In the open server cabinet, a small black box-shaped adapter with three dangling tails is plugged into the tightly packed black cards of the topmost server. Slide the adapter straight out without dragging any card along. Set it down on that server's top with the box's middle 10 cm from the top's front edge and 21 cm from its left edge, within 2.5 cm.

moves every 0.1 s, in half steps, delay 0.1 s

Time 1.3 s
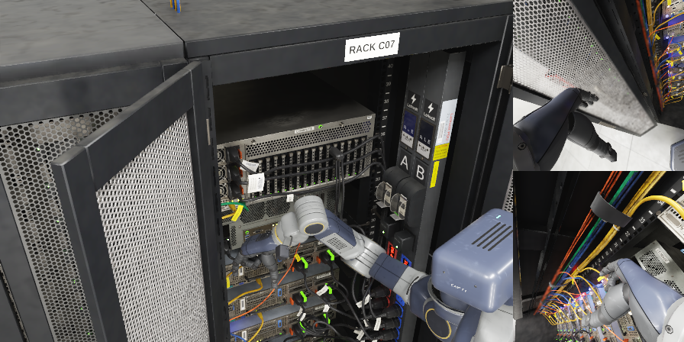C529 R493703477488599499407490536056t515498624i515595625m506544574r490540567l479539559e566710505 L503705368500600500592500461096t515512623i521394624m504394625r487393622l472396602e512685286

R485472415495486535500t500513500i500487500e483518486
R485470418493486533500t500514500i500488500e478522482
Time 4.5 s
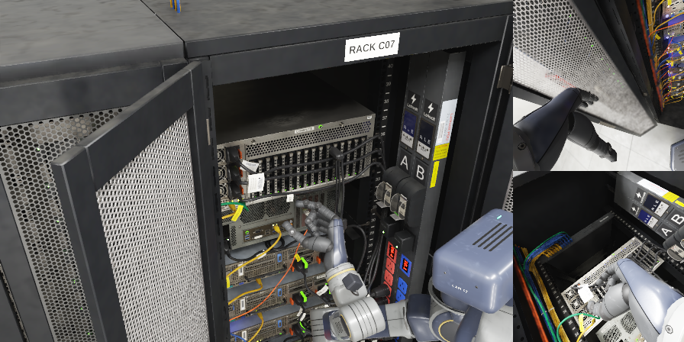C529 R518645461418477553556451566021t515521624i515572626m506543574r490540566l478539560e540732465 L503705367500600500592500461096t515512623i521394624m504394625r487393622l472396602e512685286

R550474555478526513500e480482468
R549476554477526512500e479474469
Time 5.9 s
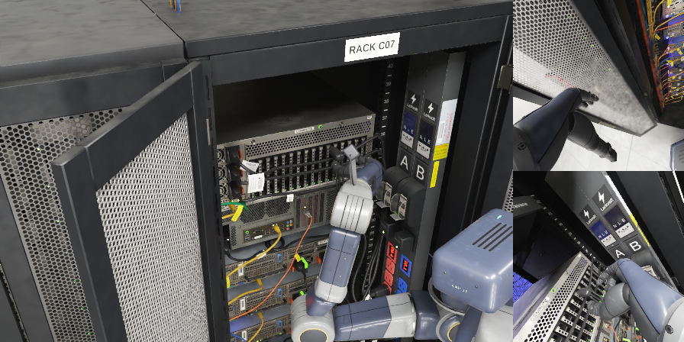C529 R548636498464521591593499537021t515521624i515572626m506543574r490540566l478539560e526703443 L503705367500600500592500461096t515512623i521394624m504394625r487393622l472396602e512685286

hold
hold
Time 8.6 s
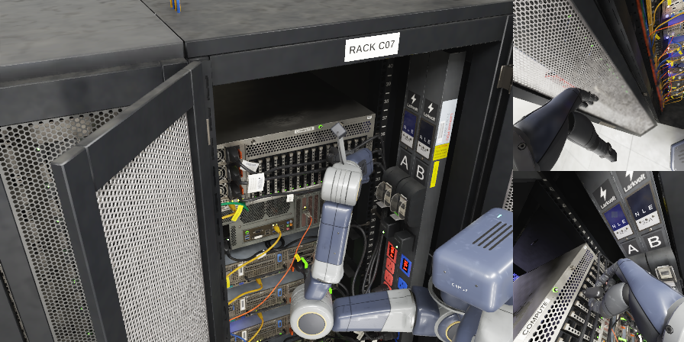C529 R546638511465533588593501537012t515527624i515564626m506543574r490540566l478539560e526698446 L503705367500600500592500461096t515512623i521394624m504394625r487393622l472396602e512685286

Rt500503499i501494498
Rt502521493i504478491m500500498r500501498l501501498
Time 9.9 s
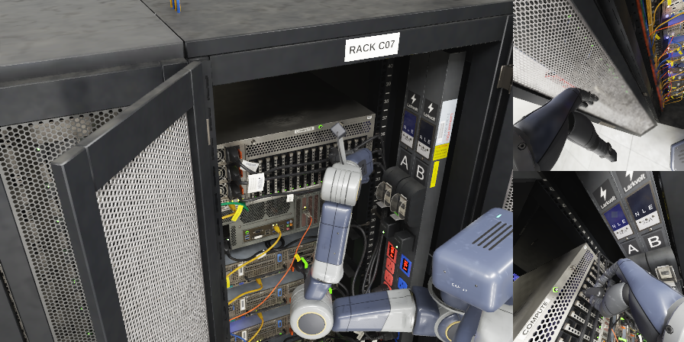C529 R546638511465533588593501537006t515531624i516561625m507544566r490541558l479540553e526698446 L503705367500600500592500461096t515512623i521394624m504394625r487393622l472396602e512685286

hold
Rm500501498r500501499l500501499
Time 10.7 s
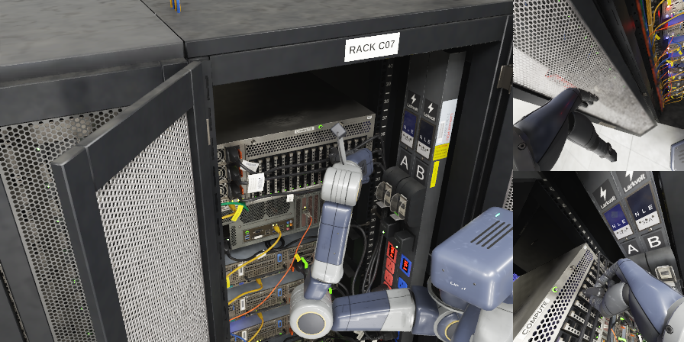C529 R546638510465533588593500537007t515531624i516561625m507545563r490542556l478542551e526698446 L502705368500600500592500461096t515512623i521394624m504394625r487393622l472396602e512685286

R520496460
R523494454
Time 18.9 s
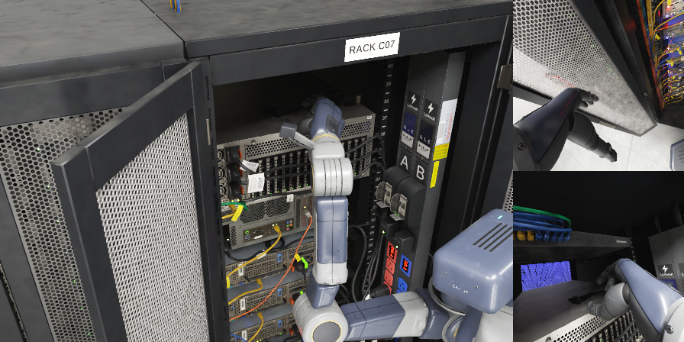C529 R521605497458532585554433552024t515520625i515574625m506544574r490540566l479539560e528684427 L503705367500600500592500461096t515512623i521394624m504394625r487393622l472396602e512684286

hold
hold
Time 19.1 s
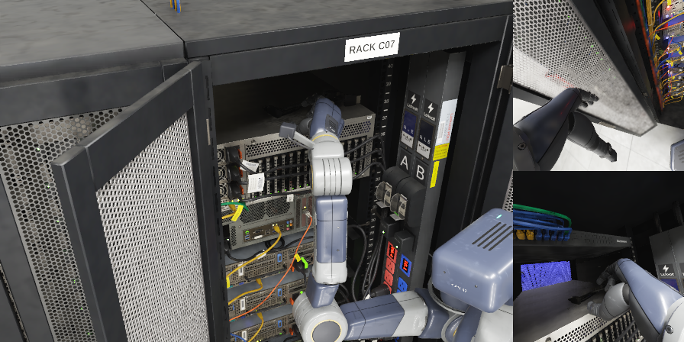C529 R521606497458532585554433552024t515520625i515574625m506544574r490540566l479539560e528684427 L503705368500600500592500461096t515512623i521394624m504394625r487393622l472396602e512685286

hold
hold
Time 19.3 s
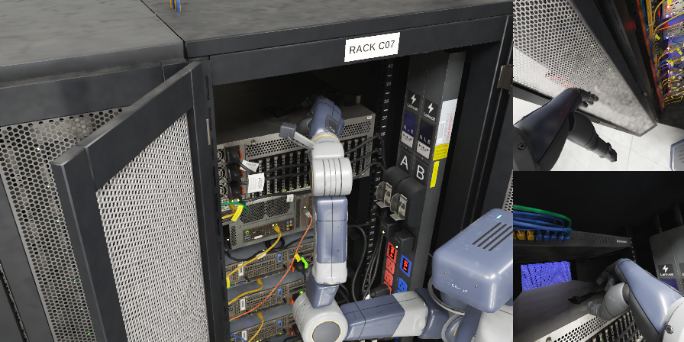C529 R521605497458532585554433552024t515520625i515574625m506544574r490540566l479539560e528684427 L503705367500600500592500461096t515512623i521394624m504394625r487393622l472396602e512685286

hold
hold
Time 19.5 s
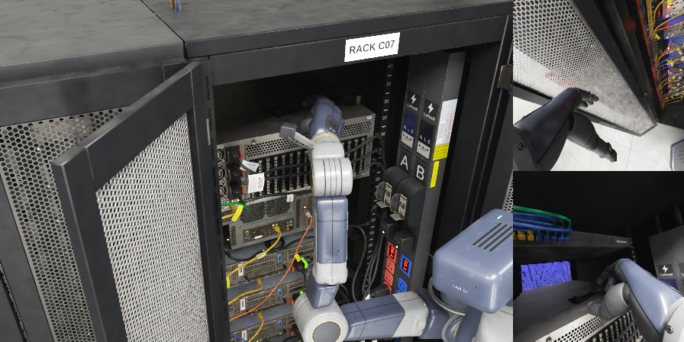C529 R521605497458532585554433552024t515520625i515574625m506544574r490540566l479539560e528684427 L503705367500600500592500461096t515512623i521394624m504394625r487393622l472396602e512685286

hold
hold
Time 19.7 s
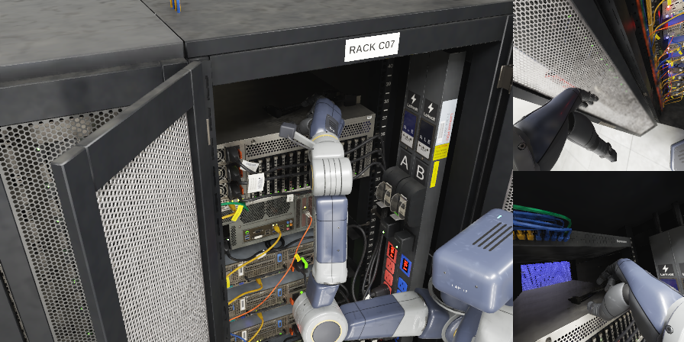C529 R521606497458532585554433552024t515520625i515574625m506544574r490540566l479539560e528684427 L503705367500600500592500461096t515512623i521394624m504394625r487393622l472396602e512685286

hold
hold
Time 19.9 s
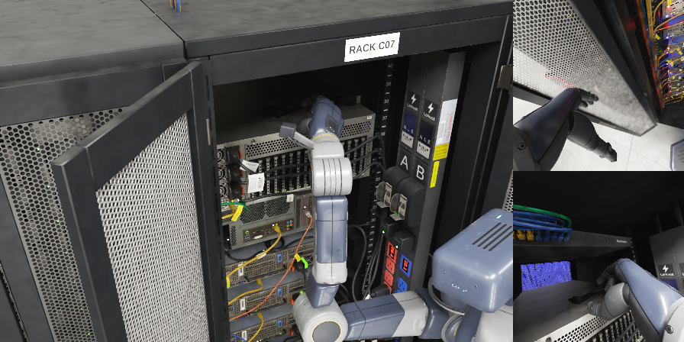C529 R521606497458532585554433552024t515520625i515574625m506544574r490540566l479539560e528684427 L503705367500600500592500461096t515512623i521394624m504394625r487393622l472396602e512685286

hold
hold
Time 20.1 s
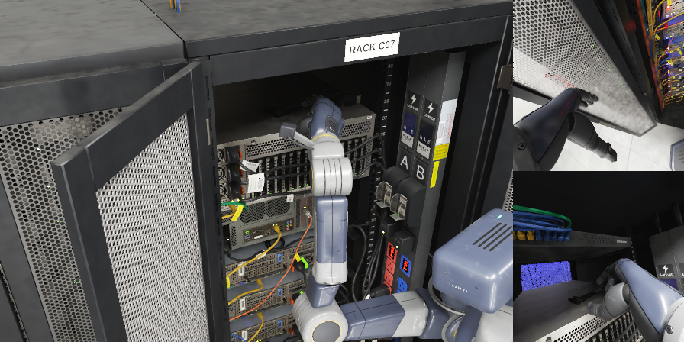C529 R521605497458532585554433552024t515520625i515574625m506544574r490540566l479539560e528684427 L503705367500600500592500461096t515512623i521394624m504394625r487393622l472396602e512685286

hold
hold
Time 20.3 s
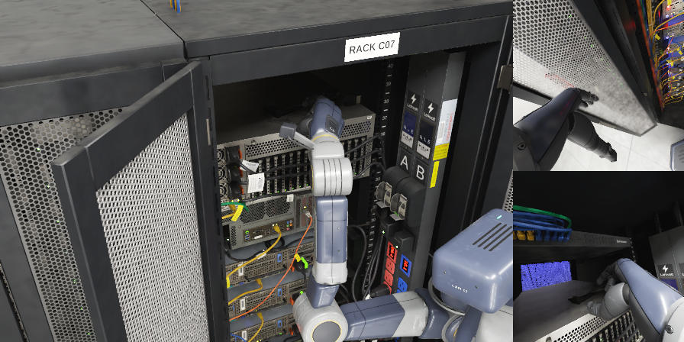C529 R521605497458532585554433552024t515520625i515574625m506544574r490540566l479539560e528684427 L503705367500600500592500461096t515512623i521394624m504394625r487393622l472396602e512685286

done
